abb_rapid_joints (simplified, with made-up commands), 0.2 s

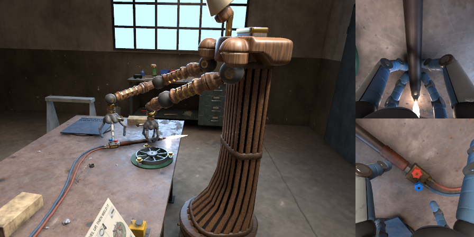R joints 41 68 -94 68 70 -79 23, 790 -318 848, -1 0 -100, 99 12 -1, 143, tips 0 -85 179, 146 0 158, 0 78 179, -146 0 157. L joints -30 64 -94 49 72 -70 -130, 492 -376 769, -1 0 -100, 84 -54 -1, 35, tips 0 30 177, 24 -6 176, 5 -25 176, -27 5 175. Torso joints 428. Base. Camera 571 1512 1571, -15 -94 -31, -99 15 3
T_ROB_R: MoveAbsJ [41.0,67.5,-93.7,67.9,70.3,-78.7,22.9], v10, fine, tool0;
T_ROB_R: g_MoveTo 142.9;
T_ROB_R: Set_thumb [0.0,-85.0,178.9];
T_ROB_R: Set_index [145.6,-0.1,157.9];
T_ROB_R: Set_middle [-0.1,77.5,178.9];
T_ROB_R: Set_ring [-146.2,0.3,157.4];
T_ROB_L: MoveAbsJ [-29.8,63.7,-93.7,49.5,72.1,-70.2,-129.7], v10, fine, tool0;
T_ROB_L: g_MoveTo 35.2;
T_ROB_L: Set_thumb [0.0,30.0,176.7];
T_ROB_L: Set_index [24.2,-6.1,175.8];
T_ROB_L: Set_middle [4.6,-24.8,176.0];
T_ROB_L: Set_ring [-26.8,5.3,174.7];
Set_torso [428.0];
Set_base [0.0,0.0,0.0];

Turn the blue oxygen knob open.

T_ROB_R: MoveAbsJ [38.6,68.1,-93.3,64.0,71.1,-77.5,12.8], v100, fine, tool0;
T_ROB_R: g_MoveTo 125.5;
T_ROB_R: Set_thumb [0.0,-77.0,178.9];
T_ROB_R: Set_index [145.4,-0.2,158.4];
T_ROB_R: Set_middle [-0.1,65.5,178.9];
T_ROB_R: Set_ring [-146.3,0.4,157.6];
T_ROB_L: MoveAbsJ [-29.7,63.8,-93.6,49.5,72.1,-70.4,-129.2], v10, fine, tool0;
T_ROB_L: g_MoveTo 19.8;
T_ROB_L: Set_thumb [3.0,5.3,162.0];
T_ROB_L: Set_index [-4.6,17.7,155.5];
T_ROB_L: Set_middle [-18.3,4.5,155.8];
T_ROB_L: Set_ring [-4.0,-18.1,160.5];
Set_base [0.1,0.1,0.0];
